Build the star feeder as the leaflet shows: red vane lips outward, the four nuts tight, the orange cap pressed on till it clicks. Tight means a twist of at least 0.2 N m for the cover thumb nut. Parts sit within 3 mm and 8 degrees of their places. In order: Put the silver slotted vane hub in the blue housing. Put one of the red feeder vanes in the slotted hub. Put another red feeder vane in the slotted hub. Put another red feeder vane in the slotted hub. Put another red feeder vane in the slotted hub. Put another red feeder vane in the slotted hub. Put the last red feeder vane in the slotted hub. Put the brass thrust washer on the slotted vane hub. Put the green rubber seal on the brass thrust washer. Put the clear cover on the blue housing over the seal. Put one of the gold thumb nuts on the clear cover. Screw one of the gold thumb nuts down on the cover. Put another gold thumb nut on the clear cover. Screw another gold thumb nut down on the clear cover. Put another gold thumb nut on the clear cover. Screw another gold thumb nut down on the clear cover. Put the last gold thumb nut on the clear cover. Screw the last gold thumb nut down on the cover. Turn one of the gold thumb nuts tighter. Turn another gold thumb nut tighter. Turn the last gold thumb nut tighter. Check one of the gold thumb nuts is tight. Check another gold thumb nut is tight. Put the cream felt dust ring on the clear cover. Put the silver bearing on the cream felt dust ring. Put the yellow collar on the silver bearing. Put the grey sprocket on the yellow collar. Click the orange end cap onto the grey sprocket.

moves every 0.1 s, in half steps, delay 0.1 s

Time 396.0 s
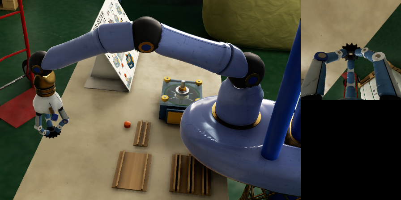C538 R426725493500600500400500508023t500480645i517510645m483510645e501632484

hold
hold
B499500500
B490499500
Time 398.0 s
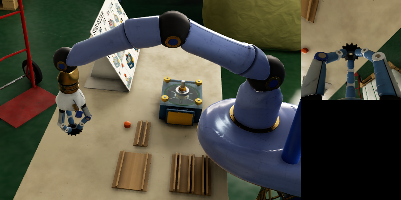C538 R447721493500600500400500508023t500480646i517510645m483510646e519626482

R600478565
R607478569
R610478572
R610476572
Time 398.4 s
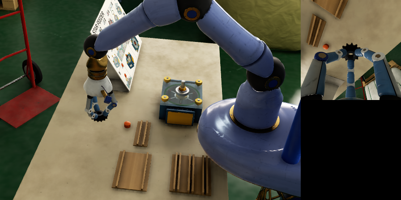C538 R468717507500600500400500508023t500480646i517510645m483510646e530609486

R610476572
R610476572t500510495i487491492m512494494
R610476574
R610478574
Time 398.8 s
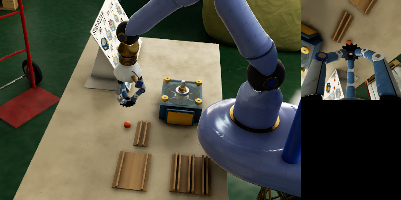C538 R491712522500600500400500508023t500480645i517509645m483510646e544597494

R610482574
R611484573
R610486574
R609490573
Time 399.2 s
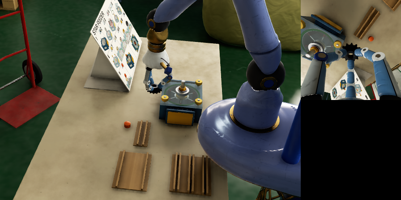C538 R514709537500600500400500508023t500480645i517509645m483510646e558589500

R604494569
R594498563
R572504549
R548510533
